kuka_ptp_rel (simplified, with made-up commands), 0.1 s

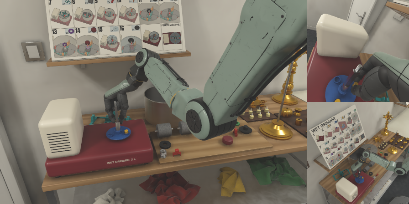R joints 33 22 85 28 -85 -33, 625 -214 126, -7 17 -98, 99 12 -5, 1, tips 20 42 149, 22 70 150, 8 53 78, -13 51 69. Torso joints 789. Base. Camera 115 381 562, 45 -78 -43, -87 -49 -3

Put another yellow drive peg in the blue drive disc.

PTP_REL {A1 0.02, A2 -0.21, A3 -0.38, A4 -0.06, A5 0.64, A6 -0.06}
GRIP(0.0)
